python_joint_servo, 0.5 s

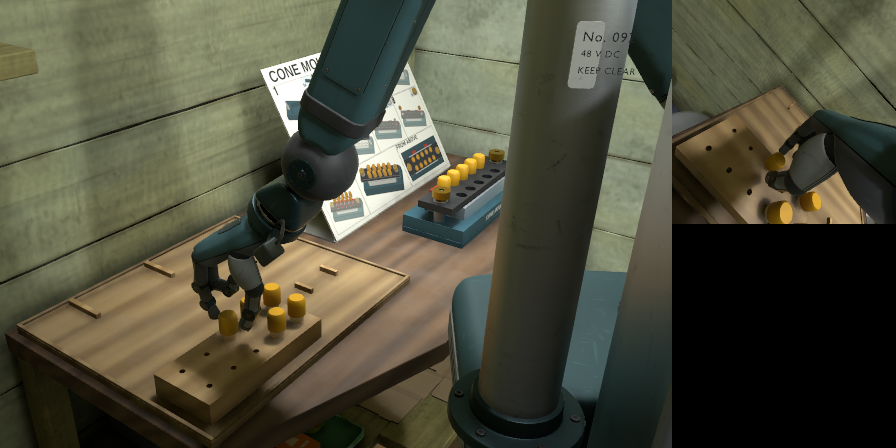R joints -68 27 130 -14 0, 226 447 71, 0 0 -100, 38 93 0, 17, tips 15 25 124, 15 69 125, 6 44 74. Torso joints 624. Base. Camera -421 262 515, 89 8 -44, 10 -100 1
arm.servo_j([-1.182, 0.479, 2.263, -0.249, 0.000])
arm.gripper.move(0.017)
arm.move_thumb(0.015, 0.025, 0.124)
arm.move_index(0.015, 0.069, 0.125)
arm.move_middle(0.006, 0.044, 0.074)
torso.move(0.624)
base.move(0.000, 0.000, 0.000)

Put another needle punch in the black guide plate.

arm.servo_j([-1.183, 0.479, 2.263, -0.250, 0.001])
arm.gripper.move(0.009)
arm.move_thumb(0.015, 0.029, 0.124)
arm.move_index(0.015, 0.061, 0.125)
